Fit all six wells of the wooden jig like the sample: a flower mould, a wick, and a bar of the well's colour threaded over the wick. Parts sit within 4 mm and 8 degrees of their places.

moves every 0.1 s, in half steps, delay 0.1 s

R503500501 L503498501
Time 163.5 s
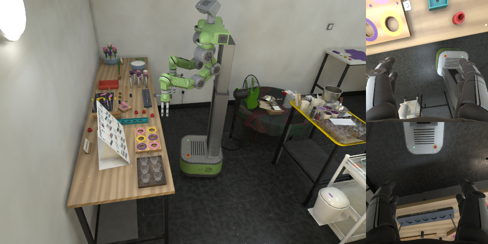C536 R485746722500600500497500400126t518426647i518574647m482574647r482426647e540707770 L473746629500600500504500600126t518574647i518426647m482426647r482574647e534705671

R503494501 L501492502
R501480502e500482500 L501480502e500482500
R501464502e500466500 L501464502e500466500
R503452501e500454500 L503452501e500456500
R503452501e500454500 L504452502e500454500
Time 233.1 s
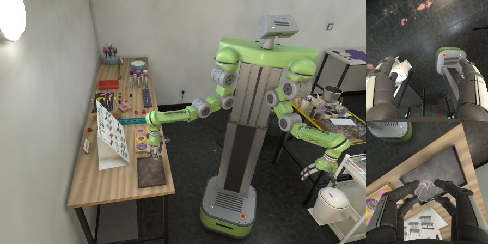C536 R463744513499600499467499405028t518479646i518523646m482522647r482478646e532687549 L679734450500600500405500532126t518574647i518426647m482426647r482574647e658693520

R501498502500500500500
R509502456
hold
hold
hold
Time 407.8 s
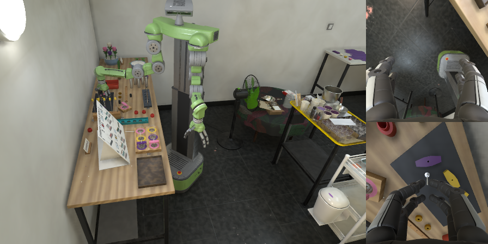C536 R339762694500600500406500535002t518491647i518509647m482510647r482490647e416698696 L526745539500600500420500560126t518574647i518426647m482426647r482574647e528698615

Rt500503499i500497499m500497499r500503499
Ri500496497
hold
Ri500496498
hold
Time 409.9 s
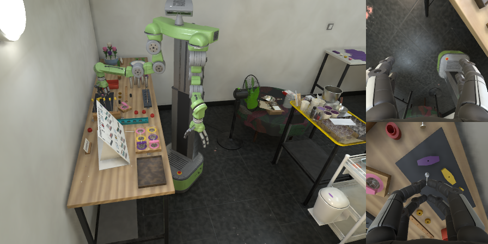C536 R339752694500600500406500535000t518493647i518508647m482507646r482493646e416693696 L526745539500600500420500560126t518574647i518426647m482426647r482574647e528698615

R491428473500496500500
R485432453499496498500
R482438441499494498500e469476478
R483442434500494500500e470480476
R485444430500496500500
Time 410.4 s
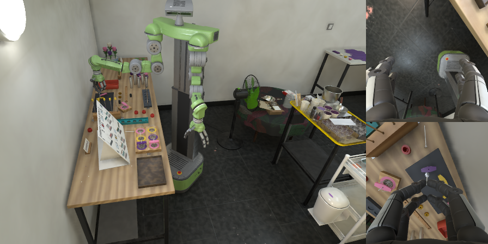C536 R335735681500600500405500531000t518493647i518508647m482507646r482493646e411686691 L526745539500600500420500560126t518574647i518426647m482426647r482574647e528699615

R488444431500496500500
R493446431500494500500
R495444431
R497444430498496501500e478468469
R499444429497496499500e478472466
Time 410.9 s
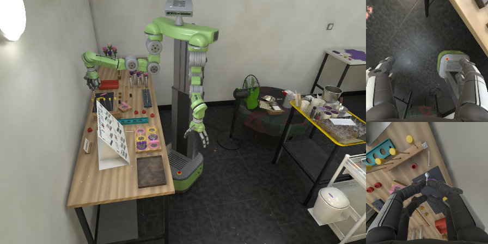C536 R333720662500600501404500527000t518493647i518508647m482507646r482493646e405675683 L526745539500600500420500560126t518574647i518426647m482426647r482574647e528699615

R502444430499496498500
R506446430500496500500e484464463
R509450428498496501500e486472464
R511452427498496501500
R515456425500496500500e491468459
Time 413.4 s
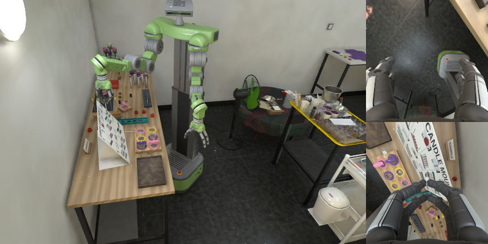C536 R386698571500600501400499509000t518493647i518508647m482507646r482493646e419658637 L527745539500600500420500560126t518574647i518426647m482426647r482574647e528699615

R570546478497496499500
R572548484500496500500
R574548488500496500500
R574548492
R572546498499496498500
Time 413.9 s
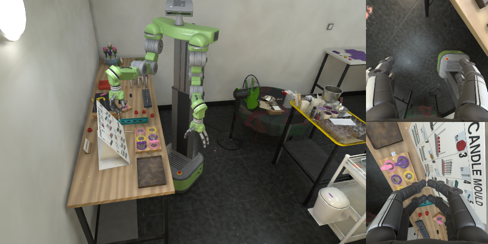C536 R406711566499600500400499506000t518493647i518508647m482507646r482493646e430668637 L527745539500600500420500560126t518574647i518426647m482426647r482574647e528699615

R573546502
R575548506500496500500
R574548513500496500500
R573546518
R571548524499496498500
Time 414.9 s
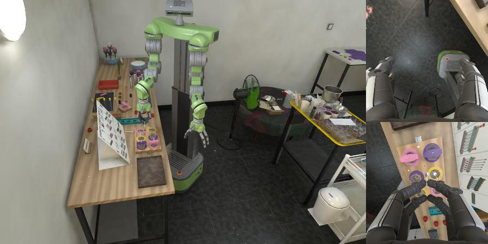C536 R443737577500600500400500499000t518493647i518508647m482507646r482493646e447687653 L527745539500600500420500560126t518574647i518426647m482426647r482574647e528699615

R542538538
R533534534500498500500
R524530526
R517530518
R510526513
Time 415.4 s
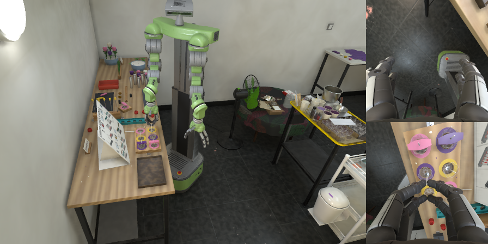C536 R452746584499600500400499498000t518493647i518508647m482507646r482493646e450693661 L527745539500600500420500560126t518574647i518426647m482426647r482574647e528699615

R505516509
R504508507500498500500
hold
hold
hold
hold
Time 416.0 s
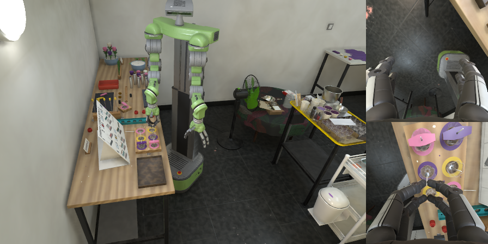C536 R453749585499600500400499497000t518493647i518508647m482507646r482493646e451694662 L527745539500600500420500560126t518574647i518426647m482426647r482574647e528699615

hold
R498498504
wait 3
R499508503
R497518502
R497528502
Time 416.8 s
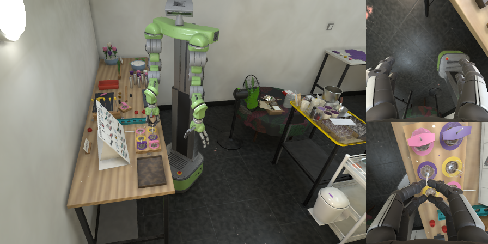C536 R452750585500600500400500497000t518493647i518508647m482507646r482493646e450695662 L527745539500600500420500560126t518574647i518426647m482426647r482574647e528699615

R498534504
R499534503
R499530503
R499524503
R499516503
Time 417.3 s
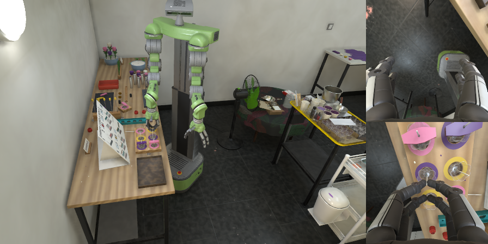C536 R452759585499600501400499497000t518493647i518508647m482507646r482493646e450698662 L527745539500600500420500560126t518574647i518426647m482426647r482574647e528699615

R499508503
hold
R500500504
hold
hold
hold
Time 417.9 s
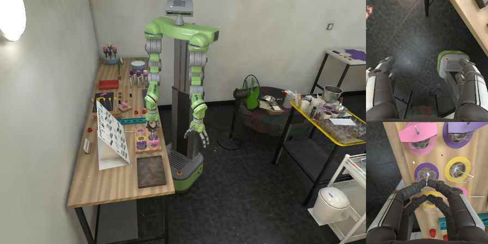C536 R452760585499600500400499497000t518493647i518508647m482507646r482493646e450699662 L527745539500600500420500560126t518574647i518426647m482426647r482574647e528699615

hold
R501498502
hold
R502500503
hold
hold
R499498503
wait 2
Rt500501500i500499500
Rt500499500i500499500m500499500r500501500
Ri500501500m500501500r500499500
Rt500498500i500502500m500502500r500498500
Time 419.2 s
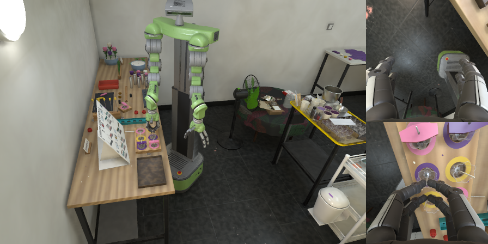C536 R452760585499600500400499497000t518492647i518508647m482507646r482493646e450699662 L527745539500600500420500560126t518574647i518426647m482426647r482574647e528699615

Rt500498500i500503500m500503500r500497500
Rt500497500i500503500m500504500r500496500
Rt500494499i500506499m500507500r500493500
Rr500495500
Rr500496500
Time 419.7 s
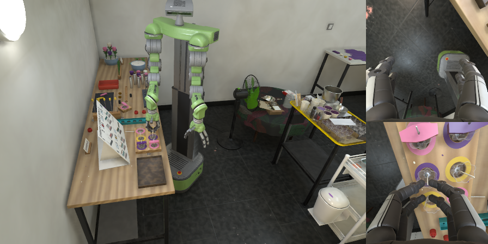C536 R452760585499600500400499497010t518487647i518513647m482513646r482487646e450699662 L527745539500600500420500560126t518574647i518426647m482426647r482574647e528699615

hold
hold
hold
R499486503t500502499i500497499m500497499r500503499
R499470503t500505498i500492497m500492497r500508497
R495454503t500501499i500498499m500498499r500502499
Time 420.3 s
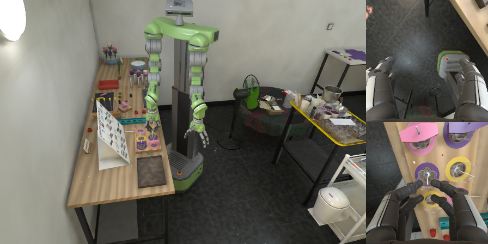C536 R452758585499600500400499497013t518485646i518514646m482514646r482486646e450698662 L527745539500600500420500560126t518574647i518426647m482426647r482574647e528699615

R486444503t500503499i500495498m500495498r500505498
R465440506500502500500t500497502i500504502m500504502r500496502
R441442510502504499500i500504502r500496502
R425444513502504499500
R411444514500504500500
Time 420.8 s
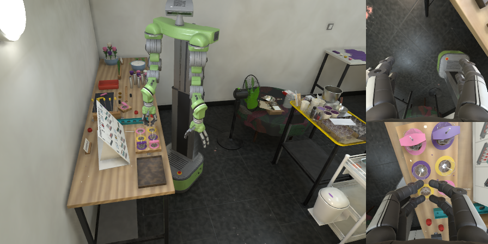C536 R443744586500600500400500499012t518485647i518513646m482513646r482486646e447691662 L527745539500600500420500560126t518574647i518426647m482426647r482574647e528699615

R408446516500506500500
R408446516
R408444516501504502500
R407446519501506502500
R408446520
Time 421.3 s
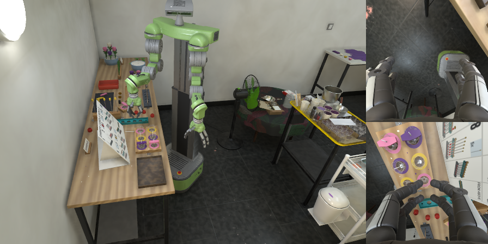C536 R418729589500600500400500503014t518485647i518515647m482514646r482485647e438683661 L527745539500600500420500560126t518574647i518426647m482426647r482574647e528699615

R409446522500504500500
R410446524500504500500
R410444528499506503500
R412444532501506502500
R411446534500504500500
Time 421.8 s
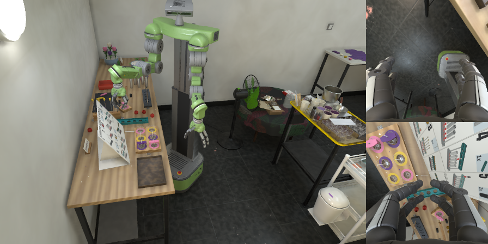C536 R393715595500600500400500507014t518485647i518515647m482514646r482485647e428673660 L527745539500600500420500560126t518574647i518426647m482426647r482574647e528699615

R411446537500504500500
R414450542501504502500
R414456547499504503500
R412464552499504503500
R414476559500506500500
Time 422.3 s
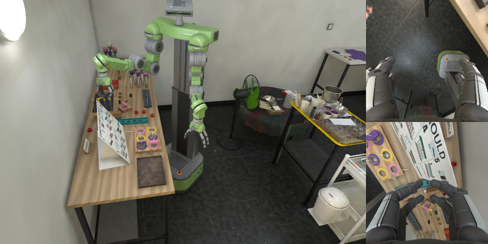C536 R369702605500600500401500511014t518485647i518515647m482514646r482485647e416663661 L527745539500600500420500560126t518574647i518426647m482426647r482574647e528699615

R417490564500506500500
R420508569501504502500
R426522572501504502500
R434538574501504502500
R441548575499504503500
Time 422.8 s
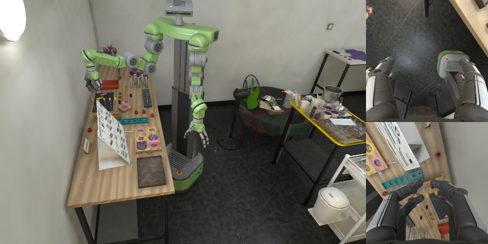C536 R347703623501600500401501516014t518485647i518515647m482514646r482485647e406665667 L526745539500600500420500560126t518574647i518426647m482426647r482574647e528699615

R447554576499504503500
R453554580500504500500
R459556581500504500500
R463558581501504502500
R471564579501504502500
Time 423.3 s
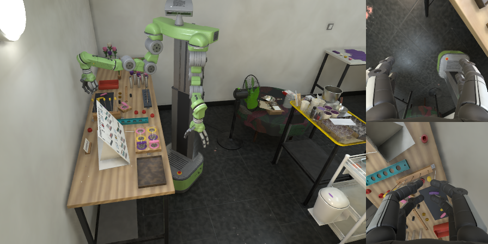C536 R333719644501600500402501519014t518485647i518515647m482514646r482485647e401676676 L526745539500600500420500560126t518574647i518426647m482426647r482574647e528699615

R479574572501504502500
R485584559
R491592544499502503500
R497594527
R500590516
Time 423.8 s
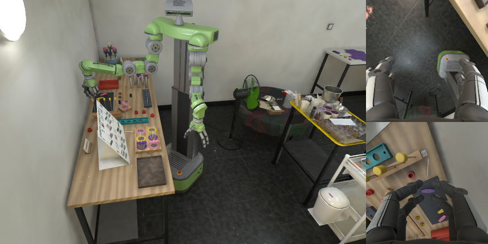C536 R328741659500600500403500522014t518485647i518515647m482514646r482485647e401690682 L526745539500600500420500560126t518574647i518426647m482426647r482574647e528699615

R501580506
R503570501
R502556499
R503546501
R503532501
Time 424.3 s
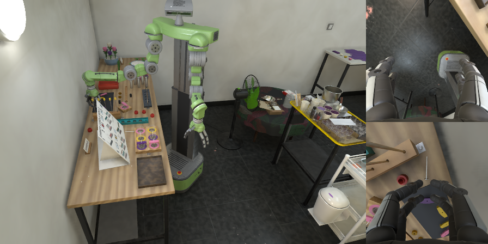C536 R328760660500600500402500522014t518485647i518515647m482514646r482485647e402697683 L526745539500600500420500560126t518574647i518426647m482426647r482574647e528699615

R503522501500500500500
R501510502
hold
hold
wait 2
R503498501
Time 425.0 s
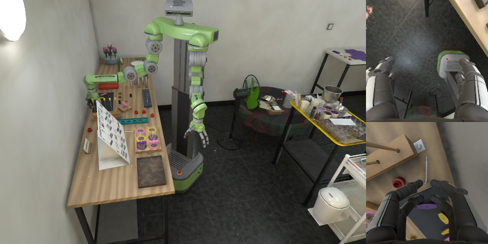C536 R328765661500600500403500522014t518485647i518515647m482514646r482485647e402698683 L526745539500600500420500560126t518574647i518426647m482426647r482574647e528699615

R504498500
hold
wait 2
R501504497498500501500
R500512493497498502500
R500520488494496501500
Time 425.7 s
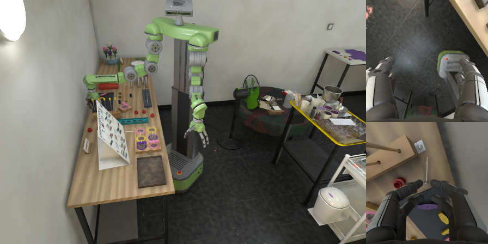C536 R328766660500600499402500522014t518485647i518515647m482514646r482485647e402699683 L526745539500600500420500560126t518574647i518426647m482426647r482574647e528699615

R500526484494494501500
R499528482494496501500
R499528482
R499526487497498502500
R499522489
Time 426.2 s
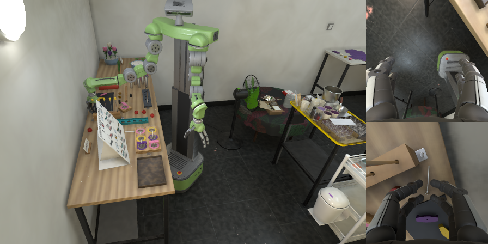C536 R327773655499600495402500519014t518485647i518515647m482514646r482485647e401701681 L526745539500600500420500560126t518574647i518426647m482426647r482574647e528699615

R500516493
R501510495500500500500
hold
hold
R501500502
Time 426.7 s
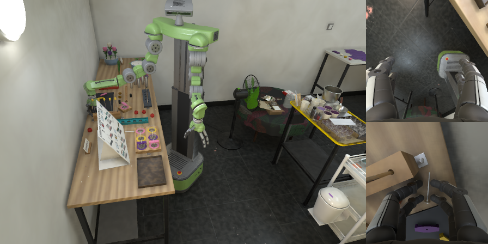C536 R327777653499600495402500518014t518485647i518515647m482514646r482485647e400701681 L526745539500600500420500560126t518574647i518426647m482426647r482574647e528699615

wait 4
Rt500506500i500495500m500495500r500505500
hold
Rt500506500i500495500m500495500r500505500
Rt500506500i500495500m500495500r500505500
Rt500505500i500495500m500495500r500505500
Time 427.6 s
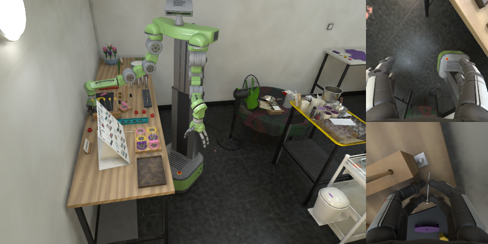C536 R327777653499600495402500518002t518492647i518509647m482509647r482490647e400701681 L526745539500600500420500560126t518574647i518426647m482426647r482574647e528699615

Rt500504500i500495500m500495500r500505500
Rt500502499i500498499m500498499r500502499
Rt500503498i500496498m500496498r500504498
hold
Ri500496498
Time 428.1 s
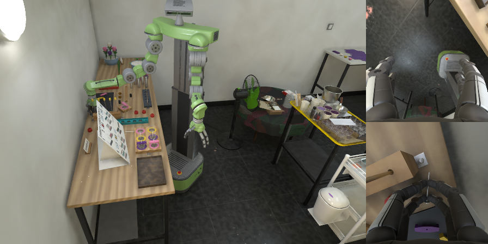C536 R327777653499600495402500518000t518494647i518507647m482507646r482493646e400701681 L526745539500600500420500560126t518574647i518426647m482426647r482574647e528699615

hold
hold
R503496501
R502492503
R503488505
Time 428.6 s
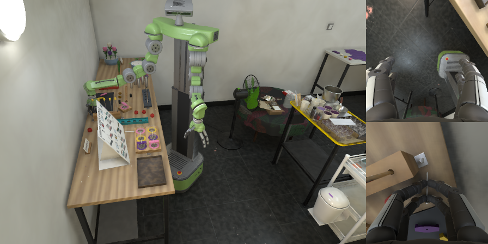C536 R327776653499600495402500518000t518494647i518507646m482507646r482493646e400701681 L526745539500600500420500560126t518574647i518426647m482426647r482574647e528699615

R503486510
R503482514
R504482516
R506484519
R504486519
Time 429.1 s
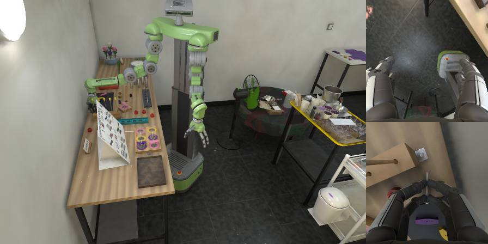C536 R328772657499600494402500518000t518494647i518507646m482507646r482493646e402701683 L526745539500600500420500560126t518574647i518426647m482426647r482574647e528699615

R504492516
R503496510
R503498505
hold
R501498502
hold
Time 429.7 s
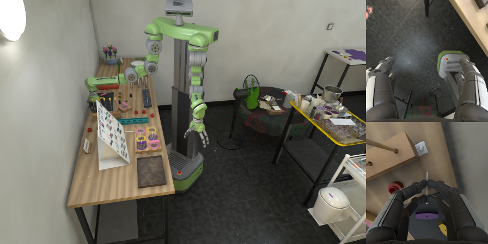C536 R328771659499600494402500518000t518494647i518507646m482507646r482493646e403701684 L526745539500600500420500560126t518574647i518426647m482426647r482574647e528699615

hold
R506496510500502500500
R509492520498504501500
R511490531497506502500
R514490540496506500500
R517492555496510500500
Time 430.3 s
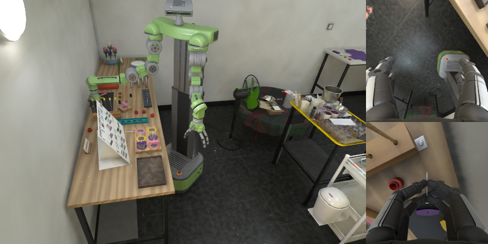C536 R330770664498600493402499522000t518494647i518507646m482507646r482493646e406702687 L526745539500600500420500560126t518574647i518426647m482426647r482574647e528699615

R516494565494514501500t500502499
R516496572490516503500
R517498571486514503500
R515498554479510507500
R509498532474506510500
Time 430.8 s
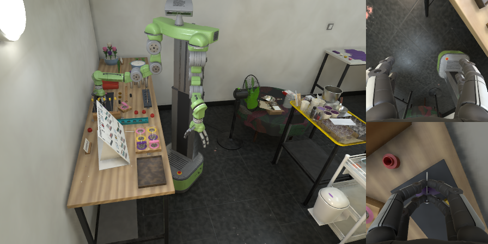C536 R334769681494598483406500533000t518494647i518507646m482507646r482493646e415705696 L526745539500600500420500560126t518574647i518426647m482426647r482574647e528699615

R507496517471502510500
R505498509469500511500
R504498507468500513500
R503498510468500513500
R504498511469500511500
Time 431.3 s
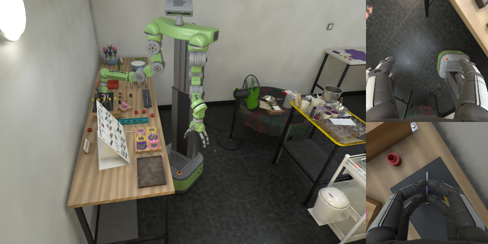C536 R334768684484589457406500535000t518494647i518507646m482507646r482493646e421708701 L526745539500600500420500560126t518574647i518426647m482426647r482574647e528699615

R506498510469500511500
R505500509468500513500
R505502509468500513500
R505502509469500511500
R506504510469500511500
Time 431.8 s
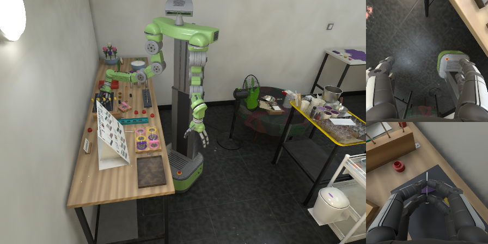C536 R335768686475570434406500535000t518494647i518507646m482507646r482493646e423711705 L526745539500600500420500560126t518574647i518426647m482426647r482574647e528699615

R506506510467500512500
R504504511468500513500
R504504511472500511500
R505504509474500510500
R505504509475500509500
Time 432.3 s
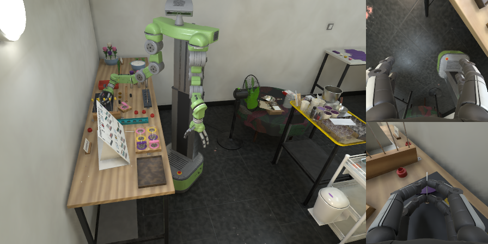C536 R335768688469546417406500535000t518494647i518507646m482507646r482493646e420713710 L526745539500600500420500560126t518574647i518426647m482426647r482574647e528699614

R504502507479500507500
R506502506483500507500
R505502504487500505500
R504500502489500504500
R502500503492500502500
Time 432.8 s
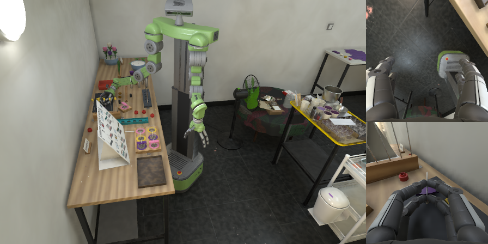C536 R336769689467530410406500535000t518494647i518507646m482507646r482493646e417713714 L526745539500600500420500560126t518574647i518426647m482426647r482574647e528699615

hold
hold
hold
R503502501498500501500
R503506501495500503500
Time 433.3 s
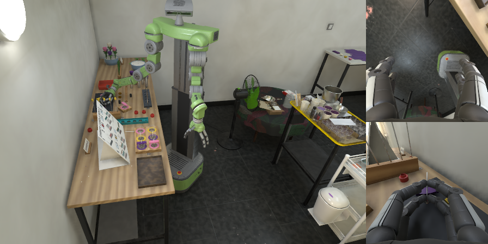C536 R336769689467527410406500535000t518494647i518507646m482507646r482493646e416713715 L526745539500600500420500560126t518574647i518426647m482426647r482574647e528699615

R503506501
R503506501497500502500
R503504501
R501502502498500501500
hold
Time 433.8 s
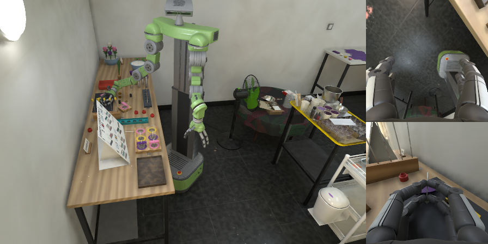C536 R336771689466523409406500535000t518494647i518507646m482507646r482493646e414714716 L526745539500600500420500560126t518574647i518426647m482426647r482574647e528699615

hold
Ri500497499
Rt500499499i500500499m500500499r500500499
Rt500494500i500505500m500505500r500496500
Rt500491500i500508500m500508500r500492500
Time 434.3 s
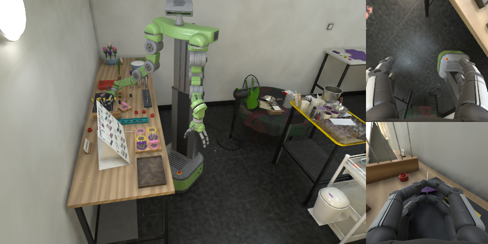C536 R336771689466523409406500535000t518492646i518508646m482508646r482492646e414713716 L526745539500600500420500560126t518574647i518426647m482426647r482574647e528699615

Rm500508501r500492501
R503498501r500495500
Rr500498500
Rm500501500
hold
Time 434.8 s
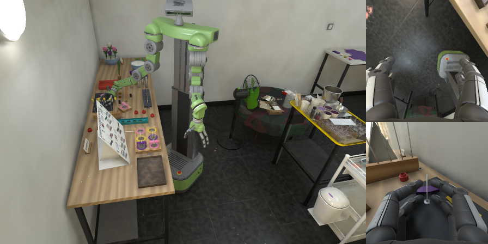C536 R336771689466523409406500535014t518485646i518515646m482515647r482485646e414714716 L526745539500600500420500560126t518574647i518426647m482426647r482574647e528699615

hold
hold
hold
hold
hold
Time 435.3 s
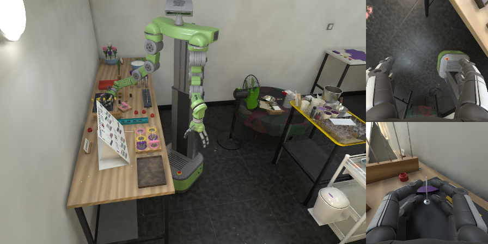C536 R336771689466523409406500535014t518485646i518515646m482515647r482485646e414714716 L526745539500600500420500560126t518574647i518426647m482426647r482574647e528699615

hold
hold
hold
hold
R502492503503500498500
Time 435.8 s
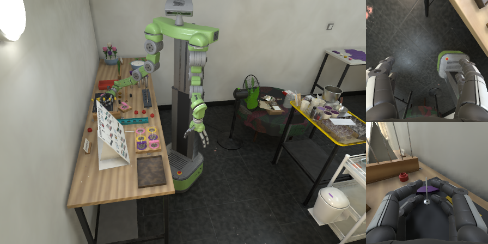C536 R336771689466523409406500535014t518485646i518515646m482515647r482485646e414714716 L526745539500600500420500560126t518574647i518426647m482426647r482574647e528699615

R503484505508500498500
R506476506511500496500
R506470506515500494500
R506468506521500493500
R505470504525500491500
